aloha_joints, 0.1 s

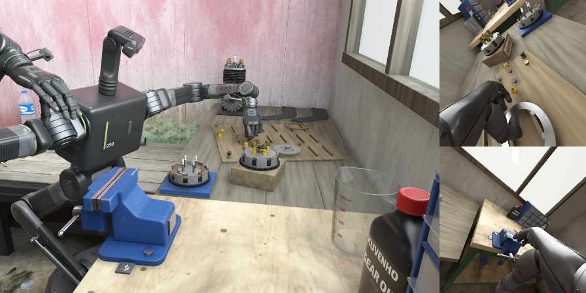R joints 140 90 -52 126 -80 103 -144, 329 -376 304, 35 0 -94, 94 1 35, 96, tips 15 -12 123, 21 106 124, 4 106 125, -13 107 122, -28 104 102. L joints 130 94 -107 98 118 -74 -52, 431 456 27, 0 0 -100, -59 81 0, 18, tips 17 -24 107, 17 -70 108, 6 -44 74, -10 -41 66, -21 -39 60. Torso joints 125. Base. Camera 1056 -906 541, -46 82 -34, 87 50 2
[2.272, 1.642, -1.869, 1.714, 2.055, -1.298, -0.899, 0.18, 0.017, -0.024, 0.107, 0.017, -0.070, 0.108, 0.006, -0.044, 0.074, -0.010, -0.041, 0.066, -0.021, -0.039, 0.060, 2.442, 1.579, -0.907, 2.195, -1.402, 1.790, -2.510, 1.00, 0.015, -0.012, 0.123, 0.021, 0.106, 0.124, 0.004, 0.106, 0.125, -0.013, 0.107, 0.122, -0.028, 0.104, 0.102, 0.125, 0.000, 0.000, 0.000]

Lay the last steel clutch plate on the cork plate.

[2.250, 1.647, -1.883, 1.718, 2.055, -1.267, -0.917, 0.18, 0.017, -0.024, 0.107, 0.017, -0.070, 0.108, 0.006, -0.044, 0.074, -0.010, -0.041, 0.066, -0.021, -0.039, 0.060, 2.442, 1.579, -0.907, 2.195, -1.402, 1.790, -2.510, 1.00, 0.015, -0.012, 0.123, 0.021, 0.106, 0.124, 0.004, 0.106, 0.125, -0.013, 0.107, 0.122, -0.028, 0.104, 0.102, 0.125, 0.000, 0.000, 0.000]
